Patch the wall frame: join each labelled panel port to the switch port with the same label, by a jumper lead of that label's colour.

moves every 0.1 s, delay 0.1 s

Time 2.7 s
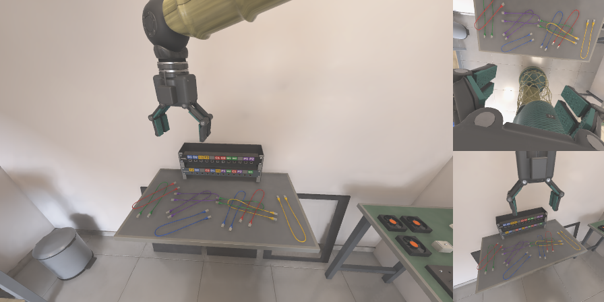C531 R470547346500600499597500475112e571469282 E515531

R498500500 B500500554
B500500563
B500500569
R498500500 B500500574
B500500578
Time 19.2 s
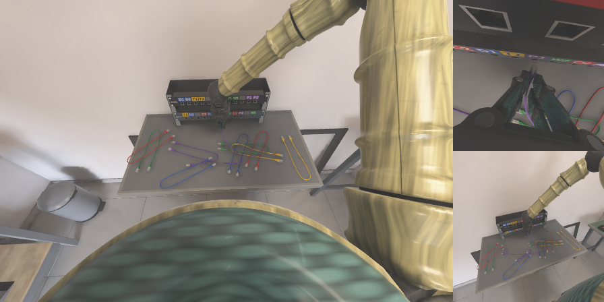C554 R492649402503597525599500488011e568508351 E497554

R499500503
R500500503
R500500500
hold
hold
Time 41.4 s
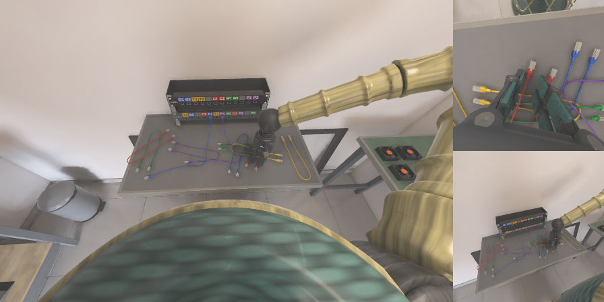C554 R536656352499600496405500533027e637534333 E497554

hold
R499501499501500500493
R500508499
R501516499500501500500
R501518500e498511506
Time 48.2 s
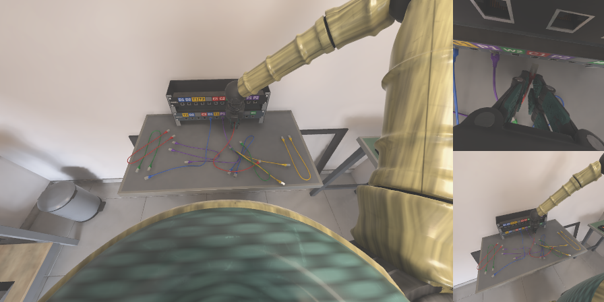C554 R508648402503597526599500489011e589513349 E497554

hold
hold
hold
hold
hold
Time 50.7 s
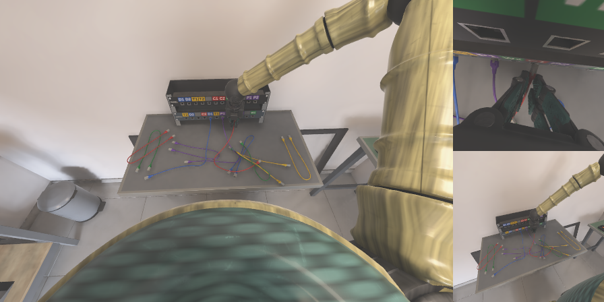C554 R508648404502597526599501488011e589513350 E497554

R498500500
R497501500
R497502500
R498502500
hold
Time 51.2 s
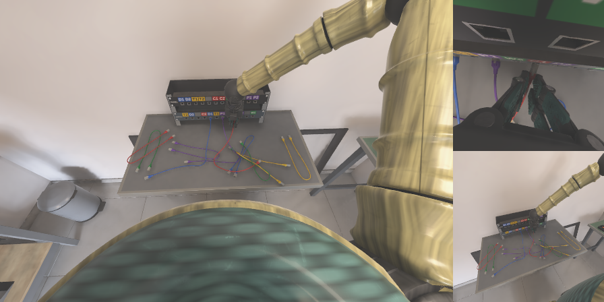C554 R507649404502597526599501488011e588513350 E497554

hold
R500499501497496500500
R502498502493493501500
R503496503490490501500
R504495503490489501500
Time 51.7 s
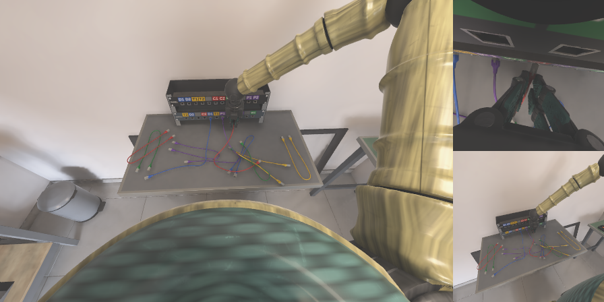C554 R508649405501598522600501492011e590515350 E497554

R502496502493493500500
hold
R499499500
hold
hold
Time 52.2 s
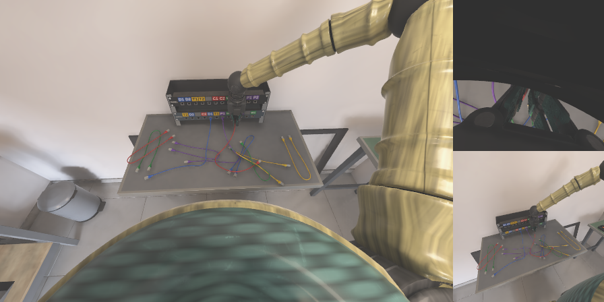C554 R509647405499599511600501502011e595519351 E497554

R500499502503498500500
R501498504505497500500
R500498505506498500500e501496498
R500498506507499500500
R499499508507500500500
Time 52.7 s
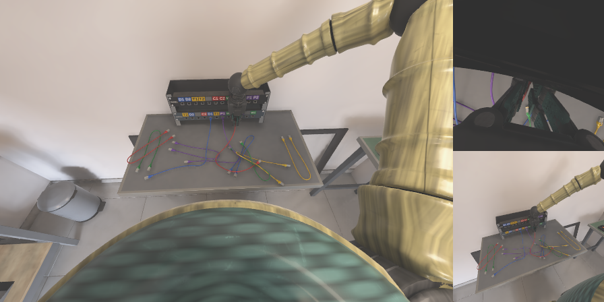C554 R509648406499599516600500505011e595518350 E497554

R499499509506500501500
R499498510
R500498510
hold
hold
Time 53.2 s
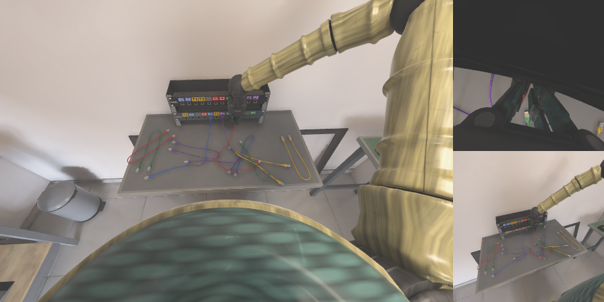C554 R509648408498598521600501506011e594518351 E497554

R500499503
R500498499
R500498498
hold
hold
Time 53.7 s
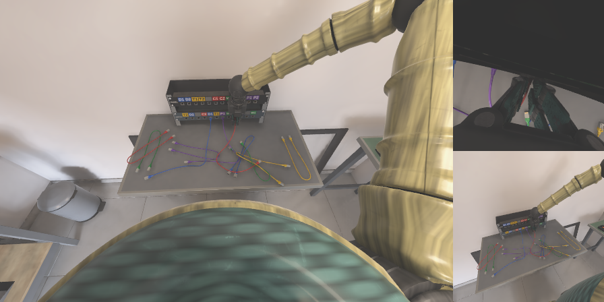C554 R509648407498598522600501506011e594516349 E497554

hold
R500499499500500500500
hold
hold
hold
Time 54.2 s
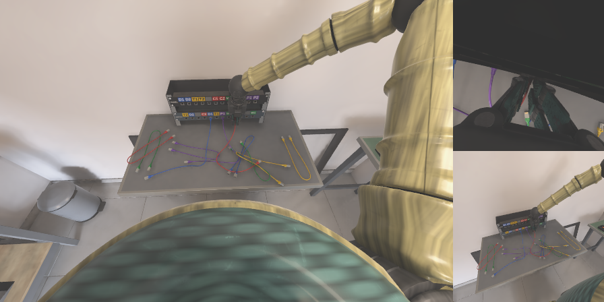C554 R509648407498598522600501506011e594517350 E497554

hold
hold
hold
R500499499
hold
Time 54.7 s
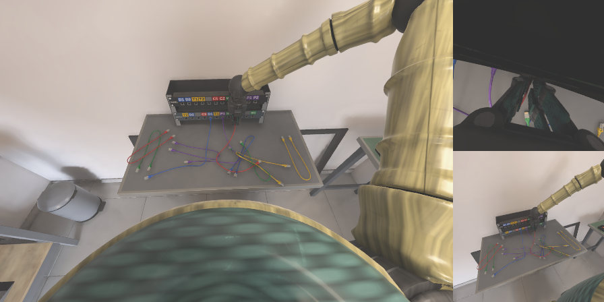C554 R509648407498598522600501506011e594517350 E497554

R500499499500500500510
R500500499500500500508
hold
hold
R499496498
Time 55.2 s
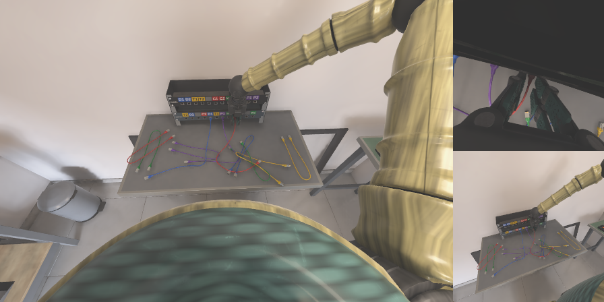C554 R509648407498598522600501506020e594517350 E497554

R500486492501501499500
R504478484501501499507
R515480472499499500500e522483482
R530488467498498500500e535491479
R550498476497498500500e548499476
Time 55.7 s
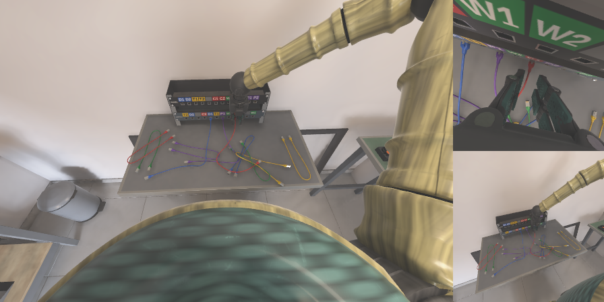C554 R514640399498598522600501506026e603509343 E497554

R564505486495497500500e556508473
R569507491494496499500e558513471
R570506491495497499500e556513468
R569506490495497499500e553515467
R568507490495497499500e550517465
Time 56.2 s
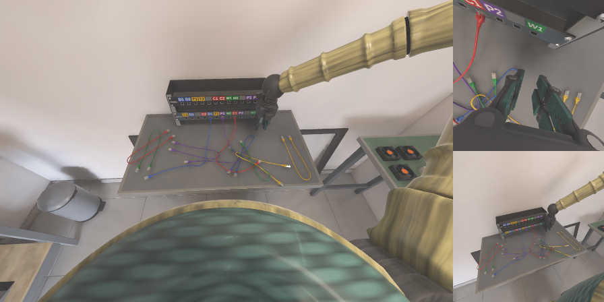C554 R548642392498599514599501512026e633515326 E497554

R569506491495496499500e547518463
R566508491495496498500e542518465
R557511492496497498500e531517473
R544516495496498498500e521516483
R527519498
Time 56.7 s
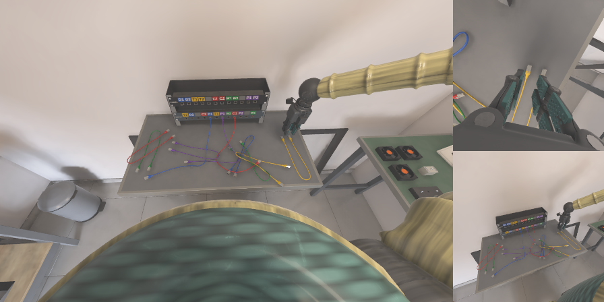C554 R578646388498600507598501518026e651523312 E497554

R513520498498499499500
R505515499
R501510500
R500507500
R500505500
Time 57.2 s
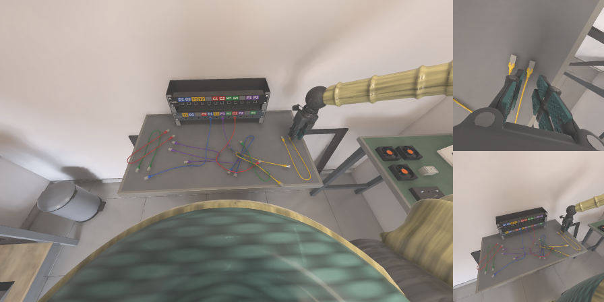C554 R587655388499600504598500519026e653528312 E497554

R500503500
R499502499
hold
hold
hold
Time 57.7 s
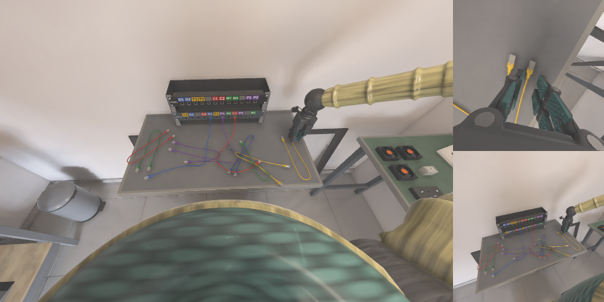C554 R587656387499600504598500519026e653528312 E497554

hold
hold
R499499500
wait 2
R498507500500500500493
R498515499e497507508
R498519499e496509510
R498517500e496507509
R498509500500500499500e497504506
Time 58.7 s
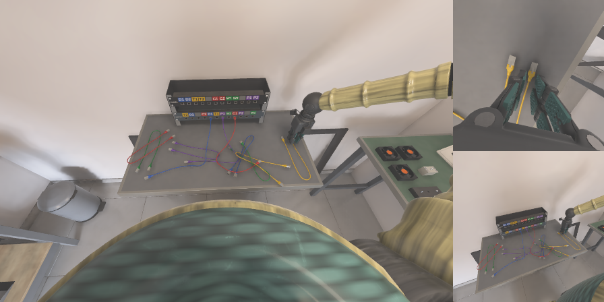C554 R586663387499600503598500519020e651531316 E497554

Re499502502
R499502500500500500480
hold
hold
hold
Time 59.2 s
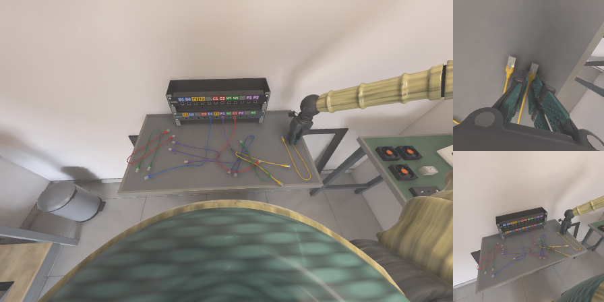C554 R586664387500600503598500519011e651531317 E497554

hold
hold
R500489500
R499475500
R496457501501501500500e506483482
R493444501501502500500e506480479
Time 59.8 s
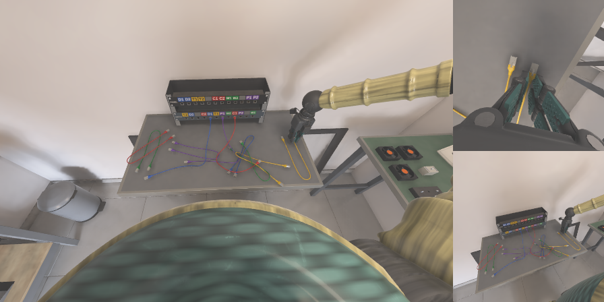C554 R585654387499600504598500519011e652527312 E497554

R490436502501502500500e504476479
R488433503e500475481
R487432504500501500500e498475483
R486431504500501500500e496475484
R486431503500501500500e495475485
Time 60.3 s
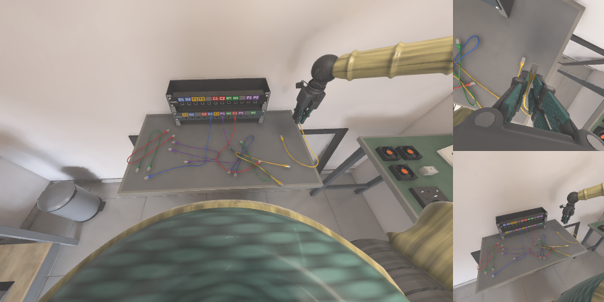C554 R579618389499600506599500516011e653514302 E497554

R487432503500502500500e493476486
R487431504501502500500e492476487
R487431504e490476489
R487432503500501500500e488475490
R487432504500502500500e487476491
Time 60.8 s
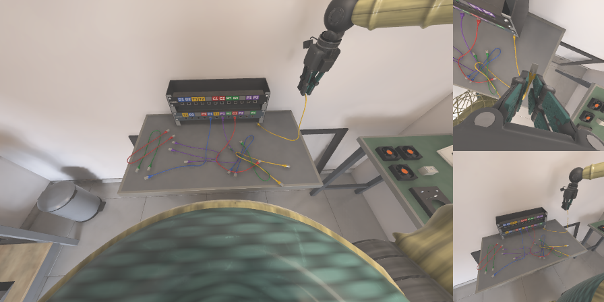C554 R574585391499600508599500514011e650504296 E497554

R487432504501501500500e486476492
R487432503501501500500e484476493
R487432503501502500500e482476494
R487433503e480476496
R483434502501501500500e478475497
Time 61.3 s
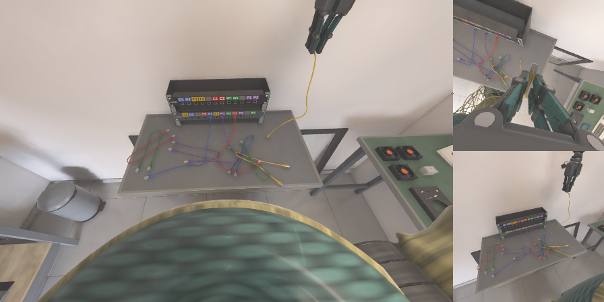C554 R567549393499600509599500510011e642491291 E497554

R476437500501501500500e474475499
R464447496501502500500e470474500
R451459491501502500500e466474502
R440477486501502500500e466476503
R435494482501502500500e467479504
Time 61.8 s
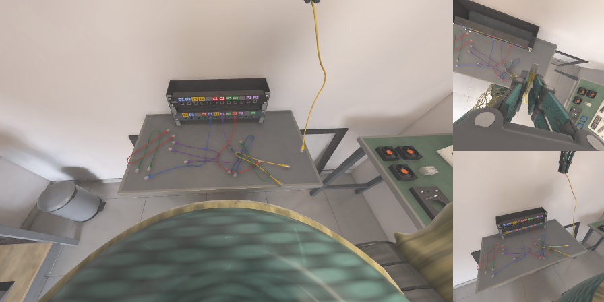C554 R545520389499599511600500507011e624475291 E497554

R434506481e468481505
R435512481501501501500e467483506
R435514480501501501500e466484506
R435514480501502501500e463485507
R434514480501502501500e460486507
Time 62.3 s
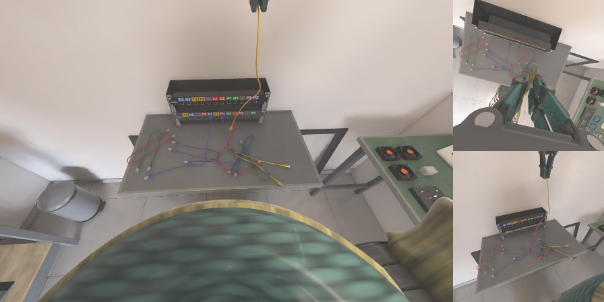C554 R510526378500599513600499504011e604465294 E497554

R434514480501501501500e457487507
R434514480501501501500e455487507
R435514481501501501500e453489507
R435514481501501501500e451491506
R435514480501501501500e449492505
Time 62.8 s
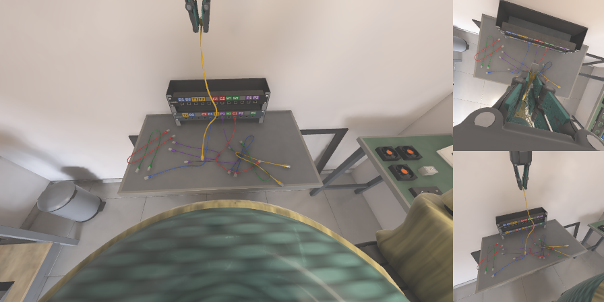C554 R476533367500599515600499502011e578458296 E497554

R435514480501501501500e448494504
R436517481501502501500e447497504
R440527485501502501500e448501505
R450539491501502501500e452504508
R472552501501502501500e467507512
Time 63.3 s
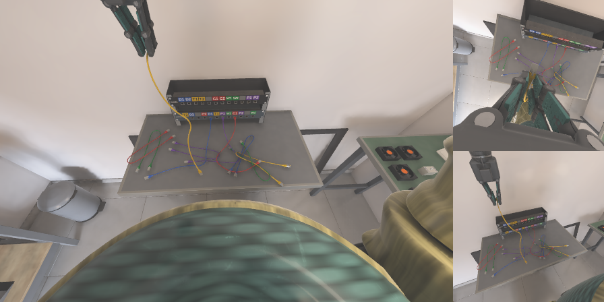C554 R446543358501599517600499499011e555456298 E497554

R496561511502502501500e482509516
R517563518e496511518
R528560521501501501500e504511519
R531559522501501501500e505511520
R531559522501502500500e502512520
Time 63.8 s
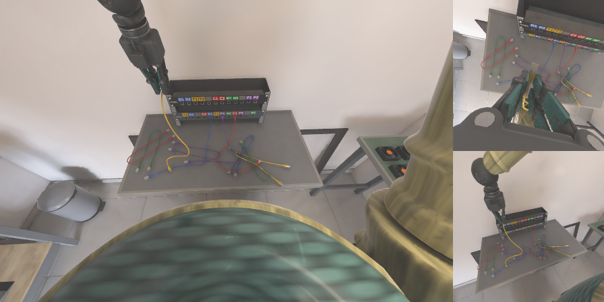C554 R450578366500598519600500496011e545463308 E497554

R531558522502502500500e499514520
R531558522e497515520
R531558521501501500500e494516521
R531558521501502500500e492518522
R531558521e490519523
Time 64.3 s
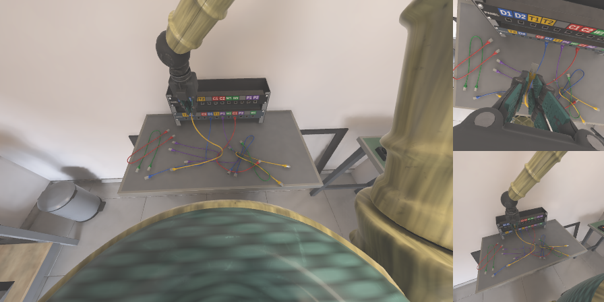C554 R465606377501598520600501493011e544469318 E497554

R531558521502501499500e487521523
R531557522502502499500e485523523
R530556522502502500500e484525523
R523549523e484526522
R515541524502502500500e485525520
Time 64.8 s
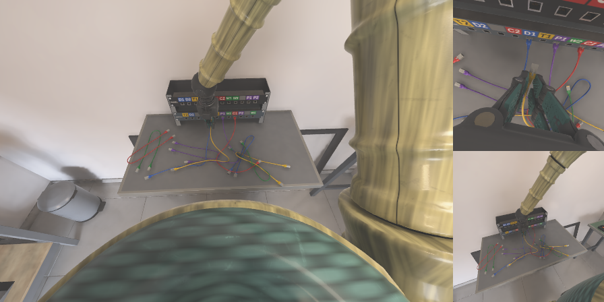C554 R482639390501598522600501490011e537485333 E497554

R507528523e488521517
R502517519e492516512
R499508515501501500500e496510508
R499504511e499507505
R500500508e501504503
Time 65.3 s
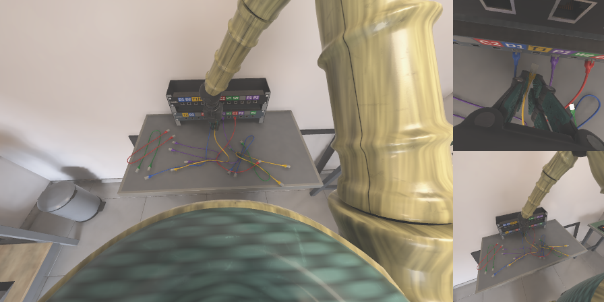C554 R483648399502597524599501488011e534492339 E497554

R500500505e502503502
R500499504e501502502
R500500502e501502502
R500500501e500501501
Re499501500
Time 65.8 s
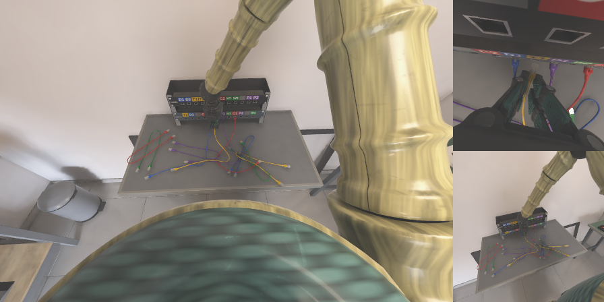C554 R483648401502597524599501488011e534494341 E497554

hold
hold
hold
hold
hold
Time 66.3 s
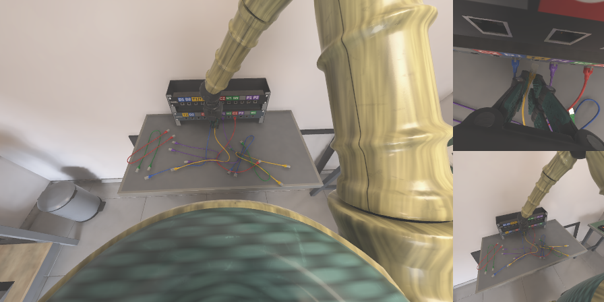C554 R483648401502597524599501488011e534494340 E497554

hold
hold
hold
hold
hold
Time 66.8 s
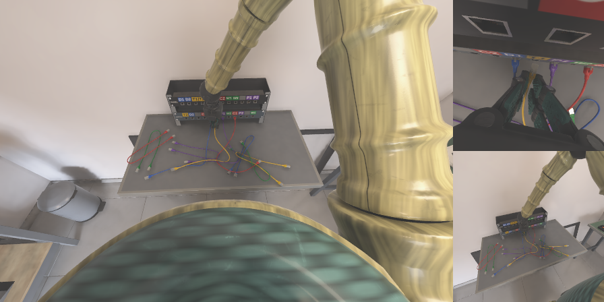C554 R483648401502597524599501488011e534494340 E497554

hold
R500500502
R500500503501500499500
R500500503
R500500502
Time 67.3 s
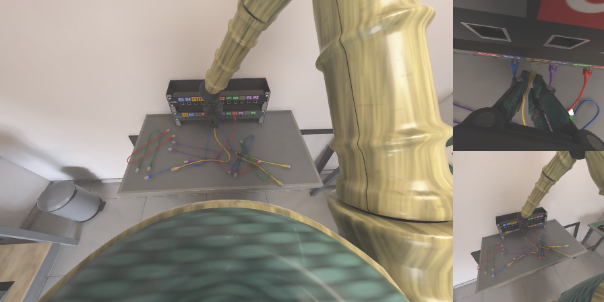C554 R483648402503597524599500488011e534494340 E497554

R500500502
R500500503
R500500500
hold
hold
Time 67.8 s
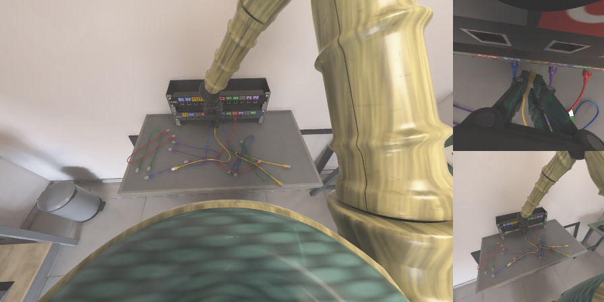C554 R483648403503597525599500488011e533494341 E497554

hold
hold
hold
hold
hold
